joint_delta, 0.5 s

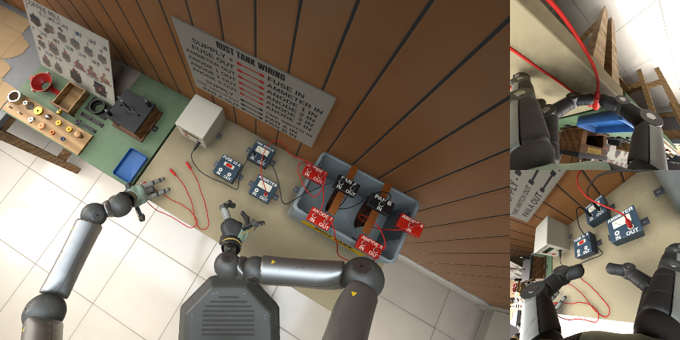R joints 59 35 -107 117 18 -86 -136, 538 -85 930, 78 -8 -62, -50 -67 -55, 29, tips 0 -24 129, 23 101 131, 0 23 131, -23 100 132. L joints 28 35 -36 74 -44 -47 0, 633 306 769, 40 2 -91, -25 96 -9, 5, tips 0 15 128, 23 -95 136, 0 -8 131, -23 -86 142. Torso joints 821. Base. Camera 386 -149 1969, 27 1 -96, 0 -100 -1

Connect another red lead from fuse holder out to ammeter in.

R501500498500500500501501t500499500i500503498m500501500r500504496 L481508594668371394679495t500493496i500506504m500511493r500508503 B500500500
